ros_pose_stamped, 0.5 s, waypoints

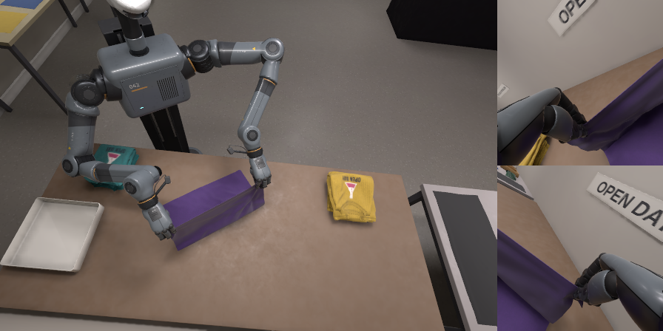R 610 -168 193, 20 0 -98, 98 3 20, 0, tips 17 44 124, 24 53 126, 6 50 126, -13 48 121. L 604 216 192, 20 -2 -98, -98 4 -20, 0, tips 16 -39 125, 24 -51 125, 6 -50 126, -13 -48 121. Base. Camera 908 -82 1085, -39 30 -87, 50 86 7
right_pose: {position: {x: 0.6105, y: -0.1676, z: 0.1933}, orientation: {x: 0.693, y: 0.714, z: 0.073, w: 0.072}}
right_gripper: {position: 0.0000}
right_thumb: {thumb_x: 0.0165, thumb_y: 0.0438, thumb_z: 0.1239}
right_index: {index_x: 0.0240, index_y: 0.0535, index_z: 0.1256}
right_middle: {middle_x: 0.0056, middle_y: 0.0502, middle_z: 0.1262}
right_ring: {ring_x: -0.0126, ring_y: 0.0479, ring_z: 0.1213}
left_pose: {position: {x: 0.6040, y: 0.2162, z: 0.1920}, orientation: {x: -0.687, y: 0.720, z: -0.077, w: 0.065}}
left_gripper: {position: 0.0000}
left_thumb: {thumb_x: 0.0156, thumb_y: -0.0394, thumb_z: 0.1247}
left_index: {index_x: 0.0238, index_y: -0.0507, index_z: 0.1250}
left_middle: {middle_x: 0.0056, middle_y: -0.0504, middle_z: 0.1256}
left_ring: {ring_x: -0.0126, ring_y: -0.0480, ring_z: 0.1212}
base: {forward: 0.0000, left: 0.0000, turn_left: 0.000}

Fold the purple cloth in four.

right_pose: {position: {x: 0.5694, y: -0.1678, z: 0.1614}, orientation: {x: 0.695, y: 0.709, z: 0.085, w: 0.084}}
right_thumb: {thumb_x: 0.0208, thumb_y: 0.0740, thumb_z: 0.1090}
right_index: {index_x: 0.0220, index_y: 0.0341, index_z: 0.1171}
right_middle: {middle_x: 0.0056, middle_y: 0.0394, middle_z: 0.1203}
right_ring: {ring_x: -0.0132, ring_y: 0.0481, ring_z: 0.1212}
left_pose: {position: {x: 0.5629, y: 0.2181, z: 0.1611}, orientation: {x: -0.688, y: 0.715, z: -0.093, w: 0.083}}
left_thumb: {thumb_x: 0.0213, thumb_y: -0.0716, thumb_z: 0.1101}
left_index: {index_x: 0.0219, index_y: -0.0311, index_z: 0.1164}
left_middle: {middle_x: 0.0056, middle_y: -0.0402, middle_z: 0.1201}
left_ring: {ring_x: -0.0122, ring_y: -0.0479, ring_z: 0.1212}
